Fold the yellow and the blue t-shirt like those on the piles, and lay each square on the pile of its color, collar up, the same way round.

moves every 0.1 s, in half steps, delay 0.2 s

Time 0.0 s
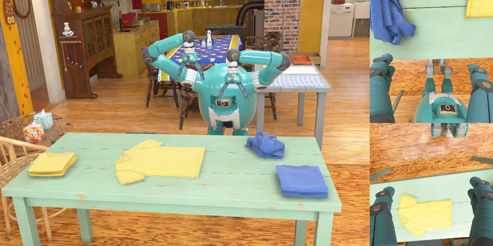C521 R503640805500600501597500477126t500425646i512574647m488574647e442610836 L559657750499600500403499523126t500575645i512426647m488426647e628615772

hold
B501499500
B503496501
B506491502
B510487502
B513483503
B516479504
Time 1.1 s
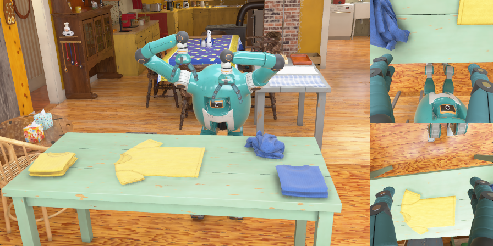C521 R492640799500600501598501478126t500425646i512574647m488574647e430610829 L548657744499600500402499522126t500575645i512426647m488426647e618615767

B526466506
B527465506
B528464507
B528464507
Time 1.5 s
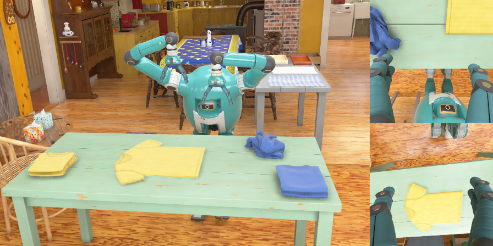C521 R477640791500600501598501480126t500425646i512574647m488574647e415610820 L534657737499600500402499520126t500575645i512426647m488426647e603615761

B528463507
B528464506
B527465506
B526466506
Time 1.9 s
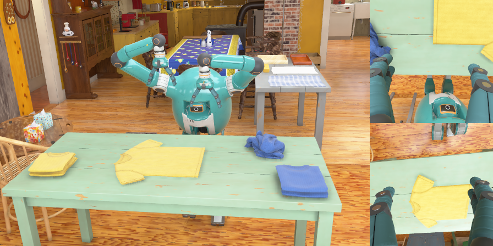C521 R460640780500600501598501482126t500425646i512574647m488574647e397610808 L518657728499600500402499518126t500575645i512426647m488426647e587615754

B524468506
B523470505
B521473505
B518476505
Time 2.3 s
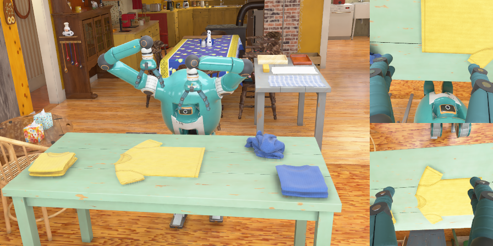C521 R444640770500600501599500484126t500425646i512574647m488574647e381610797 L503657719499600500401499516126t500575645i512426647m488426647e572615746

B515479504
B512483503
B510487502
B507492501
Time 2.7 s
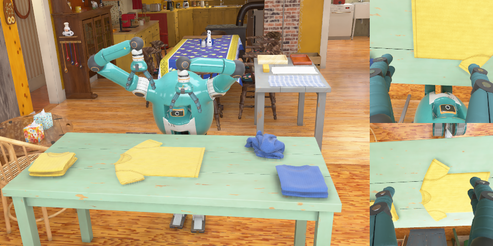C521 R433640763500600501599500485126t500425646i512574647m488574647e370610789 L493657713499600500401499515126t500575645i512426647m488426647e561615741

B504496501
hold
hold
hold
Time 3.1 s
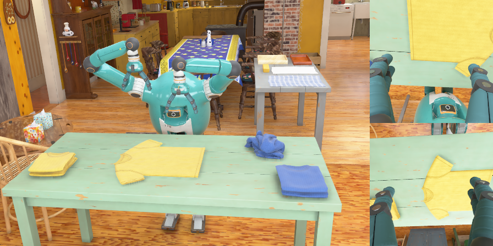C521 R429640760500600501599500486126t500425646i512574647m488574647e365610786 L489657710499600500401499514126t500575645i512426647m488426647e557615738

hold
hold
R498504494500496500500t500501500i500499500m500499500 L500504497500496500500t500499500i500501500m500501500
R497510490500494500500e497512490 L503508493500494500500t500498500
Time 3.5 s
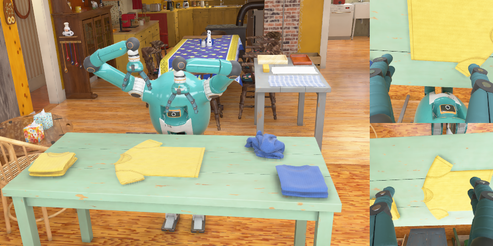C521 R429640760500600501599500486126t500425646i512574647m488574647e365610786 L489657710499600500401499514126t500575645i512426647m488426647e557615739

R495516482500490500500t500505502i500496501m500496501 L505512489500490500500t500495502i500504502m500504502
R494522475500486500500t500503500i500497500m500497500 L505516487500486500500t500497500i500503500m500503500
R492528469500482500500t500505501i500497501m500497501 L506520484500482500500t500495501i500504501m500504501
R491534463500478500500t500511503i500492503m500492503 L508526480500478500500t500489503i500508502m500508502
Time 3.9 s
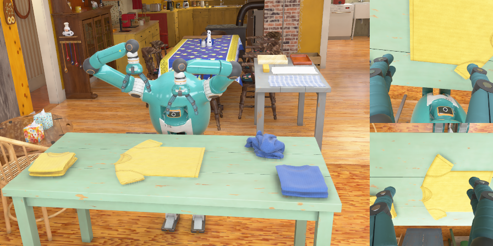C521 R428643757500600501600500492126t500428646i512571647m488571647e365612784 L490659708499600499400499508126t500572646i512428647m488428647e557616738

R489538456500476500500t500503499i500497499m500497499 L510530476500474500500t500497499i500503499m500503499
R487542453498472501500 L510532476500472500500
R485544452498472501500t500498498 L509532474500472500500t500502497i500500498m500500498
R487542450500472500500t500501499i500498499m500498499 L510532473500472500500t500499499i500502499m500502499
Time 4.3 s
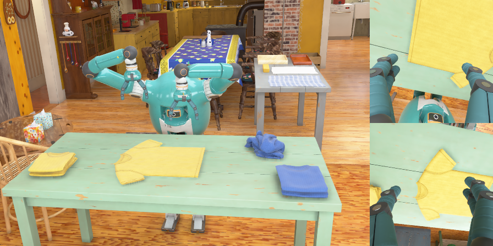C521 R426650749500600501600500509113t500435647i512565648m488565648e364616781 L492665704499600500400499491113t500565647i512435648m488435648e558618737

R487542450500472500500t500503500i500496500m500496500e498520484 L510532473499472498500t500497500i500504500m500504500
R487544450498472501500t500504500i500495500m500495500e500518486 L510534473499472498500t500496500i500505500m500505500
R487544450498470501500t500504500i500495500m500495500 L509532474500472500500t500496500i500505500m500505500
R487544450500472500500t500507500i500495500m500495500 L509532474500472500500t500493500i500505500m500505500
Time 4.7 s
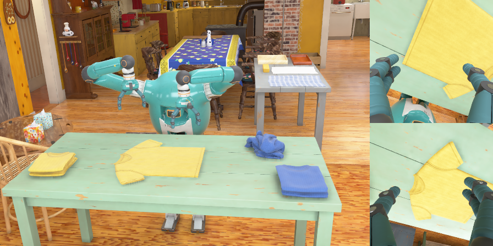C521 R423660738500600501595500531110t500436646i512563647m488563647e363622776 L494672698500600500405500469110t500565646i512437647m488437647e558621736

R488542452499472498500t500508500i500495500m500495500 L509532474500472500500t500493500i500505500m500505500
R485542452497472500500t500508499i500495500m500495500 L510532473500470500500i500505500m500505500e498506497
R485544452498472501500t500506499i500495500m500495500 L510532476498470501500t500494500i500505500m500505500
R488544452500472500500t500506500i500495500m500495500 L510532476498472501500t500493500i500505500m500505500
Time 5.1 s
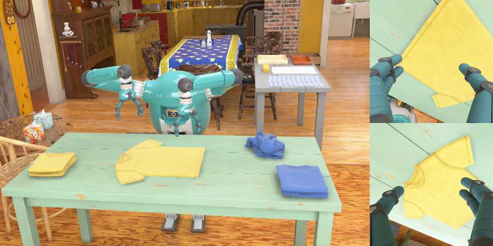C521 R421670727500600501586500551097t500443646i512557647m488557647e364627772 L496679692500600500414500449097t500557646i512443647m488443647e558624734

R487544450500470500500t500505500i500495500m500495500 L510534473500472500500t500493500i500505500m500505500
R487542450498470501500t500503500i500495500m500495500 L510532473500472500500t500493500i500505500m500505500
R487542450498472501500t500505500i500495500m500495500e509520481 L509532474499472498500t500495500i500505500m500505500
R487542453498472501500t500503500i500495500m500495500e510516483 L509532474499472498500t500494500i500505500m500505500
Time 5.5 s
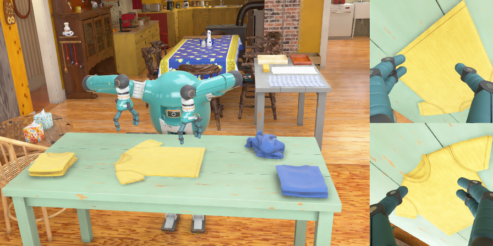C521 R418680716500600501572499569084t500450646i512552647m488552647e365633767 L498687686499600500428499431084t500550646i512448647m488448647e558627733

R487544453498472501500t500506500i500495500m500495500 L509532474500472500500t500495500i500505500m500505500
R488544452500472500500t500507500i500495500m500495500 L512534475500472500500t500494500i500505500m500505500
R487542450500472500500t500507500i500495500m500495500 L510532473500472500500t500495500i500505500m500505500
R487542450498472501500t500506500i500491500m500491500 L509532474500472500500i500509500m500509500
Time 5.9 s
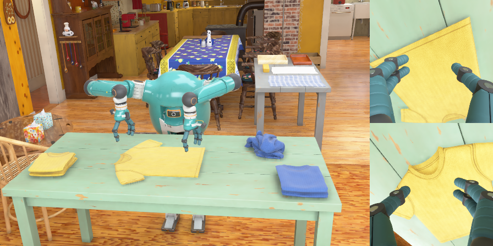C521 R415689705499600501556500583074t500455646i512546647m488546647e368638763 L500694680500600500444500417072t500544646i512454647m488454647e556630731

R488544452498470501500i500495500m500495500 L509532474500472500500t500496500i500505500m500505500
R488542452499470498500t500504500i500495500m500495500 L509532474499472498500t500495500i500505500m500505500
R489538456499474498500t500505500i500495500m500495500 L508530477499474498500i500505500m500505500
R488534462498478501500t500505500i500495500m500495500 L508526480498476501500t500495500i500505500m500505500
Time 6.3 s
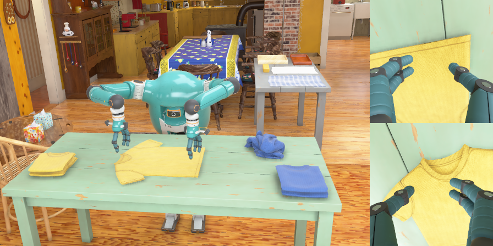C521 R412699694500600501536499593060t500462646i512539647m488539647e372644757 L503701674500600500464500407061t500539646i512461647m488461647e554634729

R491528467498482501500t500504500i500495500m500495500 L507520483498480501500t500496500i500505500m500505500
R493524473500484500500t500503500i500495500m500495500e518508487 L507518485500486500500t500496500i500505500m500505500
R496518481500488500500t500504500i500497500m500497500 L504512488500490500500t500495499
R495512486498492501500t500511498i500492499m500492499 L503508493500492500500t500488497i500509498m500509498
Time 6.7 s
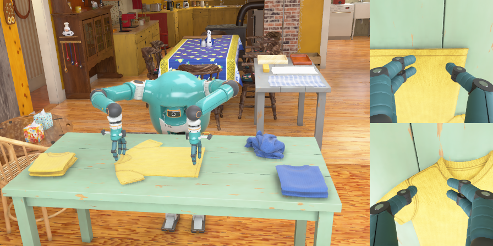C521 R410706686500600500520500598050t500467646i512534647m488534647e377649753 L504707670500600500480500402050t500533646i512466647m488466647e552638727

Rt500503500i500498500m500498500 L500504497t500497500i500503500m500503500
R499502498t500498500 Lt500503501i500500501m500500501
L500500500i500497501m500497501
hold
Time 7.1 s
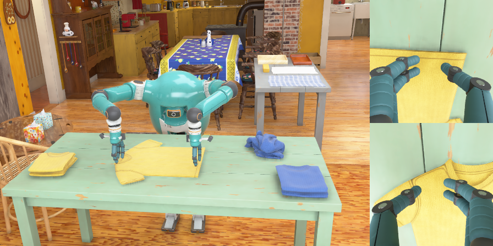C521 R410709683500600500515500599039t500473645i512529646m488529646e379650751 L505708669500600500485500401037t500526644i512472646m488472646e551639727

L500502500
R500508500 L498508501
R500516500 L498516501
R502520499 L497520500500498500500
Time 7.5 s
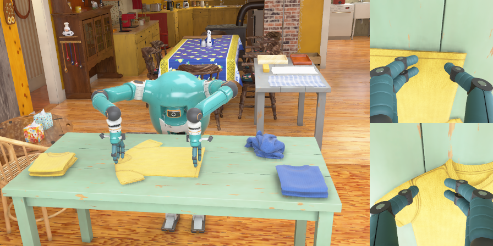C521 R410709683500600500515500599044t500469645i512530647m488530647e379650751 L505709669500600500485500401045t500531646i512469647m488469647e551639727

R502520499 L497522500
R502520499 L497520500
R502518499 L496518501
R500512500 L498512501
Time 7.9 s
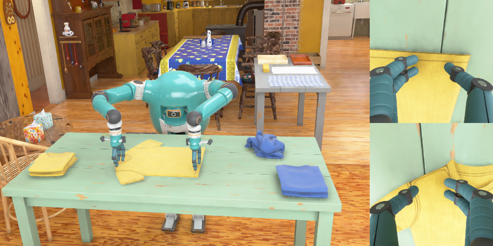C521 R410713683500600500515500599044t500469645i512530647m488530647e379652751 L504713669500600500486500401045t500531646i512469647m488469647e551641726

hold
hold
hold
hold
R500502500 L500502500
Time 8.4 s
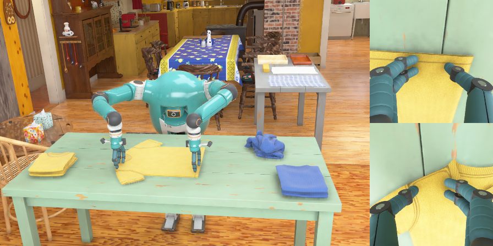C521 R410715683500600500515500599044t500469645i512530647m488530647e379653751 L504715669500600500486500401045t500531646i512469647m488469647e550642726

R500504500 L500506500
R500506500 L500508500
R500508500 L500508500
R500508500 L500508500
R500506500 L500508500
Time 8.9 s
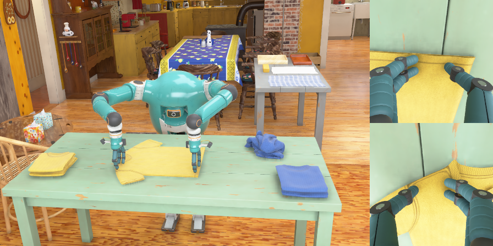C521 R410716683500600500515500599044t500469645i512530647m488530647e379654751 L504716669500600500486500401045t500531646i512469647m488469647e550643726

R502506499
R502508499
R499508498
R499508498
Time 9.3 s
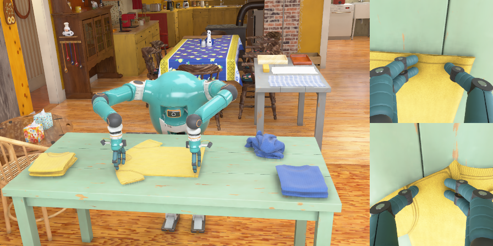C521 R410718683500600500515500599044t500469645i512530647m488530647e379654751 L504716669500600500486500401045t500531646i512469647m488469647e550643726

hold
R500508500
hold
L500510500
R499508498
Ri500501501m500501501
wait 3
Lt500501499
Rt500502500i500499500m500499500 Lt500498499i500502500m500502500
R499508498502500499500t500505499i500496499m500496499 L499508498t500494499i500504500m500504500
R499508498504500499500t500511497i500491498m500491498 Lt500487497i500509498m500510498
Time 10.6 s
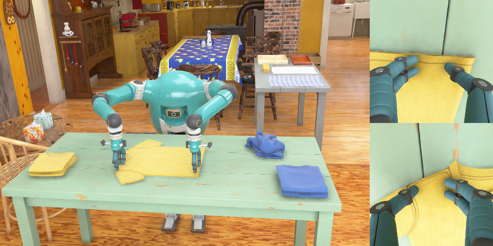C521 R410718683500600500515500599044t500469645i512530647m488530647e379655751 L504716669500600500486500401045t500532645i512470646m488470646e550643725

Rt500518495i500485497m500485497 Lt500480494i500515496m500516496
Rt500522493i500482496m500482496 L502508499t500478492i500518495m500518495
Rt500517494i500485496m500485496 Lt500483494i500515496m500515496
R498504501t500509498i500490498m500490498 L500504500t500492499i500509499m500509499
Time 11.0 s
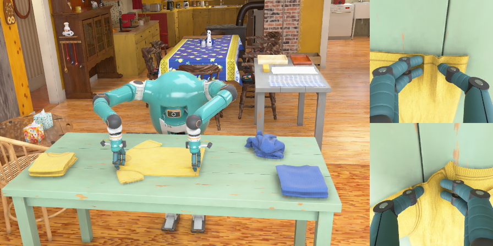C521 R410718683501600502515498599021t500482642i512520644m488520644e380655750 L504717669500600500485500401019t500517641i512480644m488480644e550643725

R500504500t500500502i500497501m500497501 L500506500t500501503i500502501m500502501
R500504500t500496504i500501502m500501502 Lt500505505i500498503m500498503
R499506498t500495504i500502502m500502502 L500506500502500499500t500506504
R499508498t500495503i500503502m500503502 L500508500t500506504i500497503m500497503
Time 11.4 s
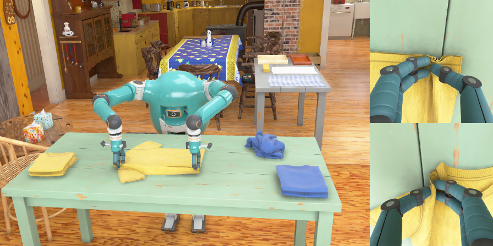C521 R410719683500600502515498599002t500492640i512511643m488511643e380656750 L504717669500600500486500401001t500507640i512489642m488489643e550644725

L500510500i500497502
Rt500496502i500503502m500503502 Li500497502m500497502
Rt500495502i500504502m500504502 Lt500505502i500496502m500495502
Rt500492502i500507502m500507502 L502510499t500508502i500493502m500493502
Rt500490502i500509502m500510502 L502508499t500511502i500491502m500490502
R500508500t500490502i500510502m500510502 Lt500510502i500491502
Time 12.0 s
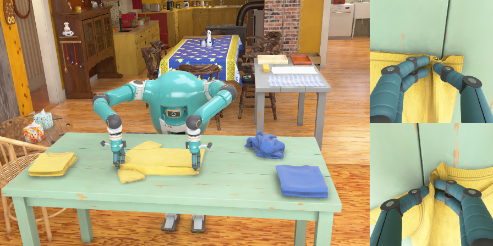C521 R410718683500600502515498599007t500488643i512512644m488512644e380656750 L504717669500600500486500401007t500512643i512488644m488488644e550644725

Rt500491502i500509502m500509502 Lt500509502i500491502m500491502
Rt500496502i500505502m500505502 Lt500504502i500496502m500496502
Rt500502501i500499501m500500501 Lt500499500i500501500m500501500
R497508500t500509498i500493499m500493499 L500510500t500492498i500506499m500506499
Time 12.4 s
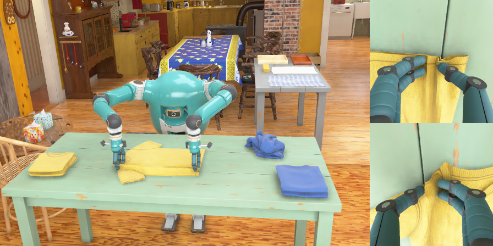C521 R410718683500600502515498599022t500480644i512519645m488519645e380655750 L504717669500600500486500401022t500520644i512481646m488481646e550644725

Rt500516494i500488496m500488496 L500508500t500487495i500510497m500510497
Rt500516493i500487496m500487496 Lt500487495i500510497m500510497
Rt500511496 L502508499t500487495i500511497m500511497
Rt500503500i500496500m500496500 Lt500493498i500507498m500507498
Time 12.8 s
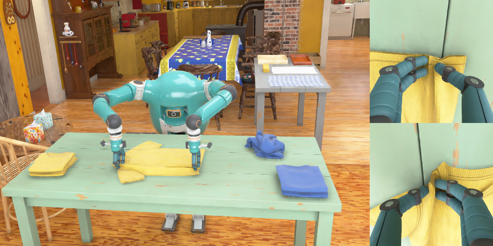C521 R410719683500600502515498599004t500490641i512511644m488511643e380655750 L504717669500600500486501401007t500512642i512487644m488487644e550644725

R500504500t500500501i500499501m500499501 L500506500t500497500i500503500m500503500
R500506500t500498502i500501502m500501502 Lt500501502i500500501m500500501
R499508498t500497502m500502502 L500508500t500503503i500498502m500498502
Ri500502502
Rt500497501i500503501m500503501 Lt500503502
Rt500497502i500503502m500503502
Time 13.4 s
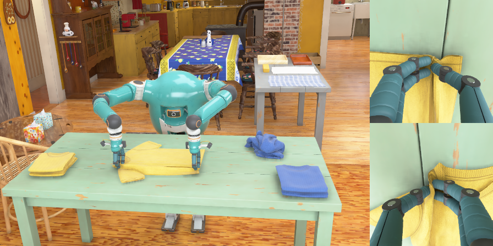C521 R410718683500600502515498599002t500490643i512509644m488509644e380656750 L504717669500600500486500401000t500509642i512491644m488491644e550644725

Rt500499501i500501501m500501501 Lt500499500i500502500m500501500
R500508500t500505499i500497500m500497500 Lt500495498i500504499m500504499
Rt500510496i500493498m500494498 Li500504499
Rt500510496m500493498 Lt500494498i500505499m500505499
Rt500515492i500489495m500489495 L502508499t500488494i500510496m500509496
Rt500516492i500488495m500488495 Lt500485492i500512495m500512495
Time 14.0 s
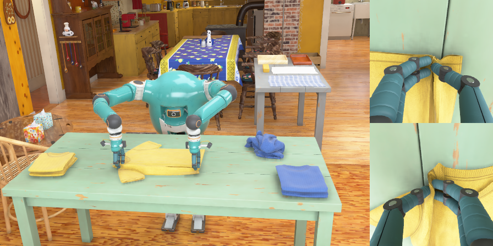C521 R410718683500600502515498599000t500491643i512508645m488509644e380656750 L504717669500600500486500401000t500508642i512492644m488492644e550644725

Rt500516491i500487494m500487494 Lt500484492i500513495m500513495
Rm500487495
hold
Rt500516492 L502510499i500513494
Lm500513494
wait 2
R499502498t500516491 L502502499500500500500
R499494498498500501500 L502494499
